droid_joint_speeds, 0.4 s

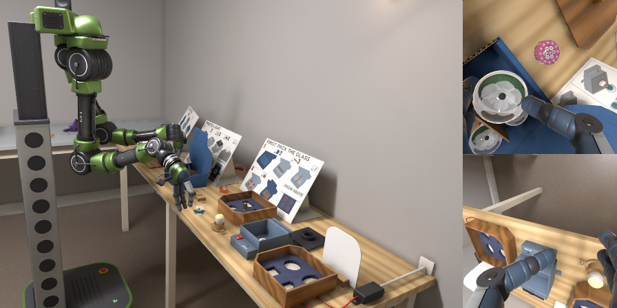R joints 51 -12 125 -29 -51 -140, 324 -604 181, 24 -43 -87, -9 89 -46, 50, tips 0 8 136, 12 75 146, -12 75 146. L joints -34 16 85 -68 -92 -108, 567 90 130, 20 43 -88, 61 65 46, 48, tips 0 -10 133, 12 -75 146, -12 -76 146. Torso joints 638. Base. Camera -154 -1625 714, 50 82 -29, 86 -51 6

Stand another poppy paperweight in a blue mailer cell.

[0.00, 0.00, 0.00, 0.00, 0.00, 0.00, 0.60, 0.000, 0.000, 0.000, 0.000, 0.000, 0.000, 0.000, 0.000, 0.000, -0.02, -0.01, -0.26, 0.00, 0.07, 0.23, 0.73, 0.000, 0.000, 0.000, 0.000, 0.000, 0.000, 0.000, 0.000, 0.000, 0.000, 0.000, 0.000, 0.000]
